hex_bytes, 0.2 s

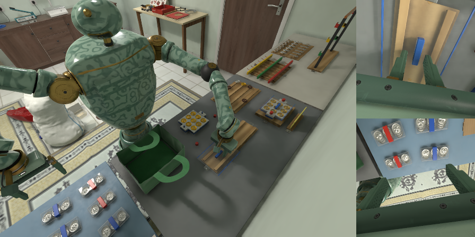R -480 525 220, 0 100 0, -73 0 -69, 110. L 170 715 434, 0 100 0, -68 0 73, 32. Base. Camera 741, -4 73 68, 100 6 0

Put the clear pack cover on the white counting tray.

8008008008008008000007FB803808800800800FFF800800800
